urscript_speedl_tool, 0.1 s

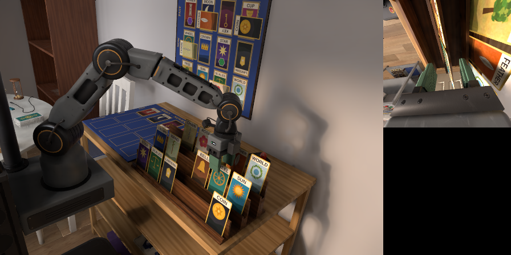R 124 468 724, 0 100 0, 75 0 66, 50. Base. Camera 635, 3 44 90, 100 -6 0

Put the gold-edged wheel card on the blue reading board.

speedl(in_tool([0.001, -0.027, 0.066, 0.00, 0.00, 0.00]), a=5)
rq_move(215)
set_base([0.000, 0.000, 0.00])
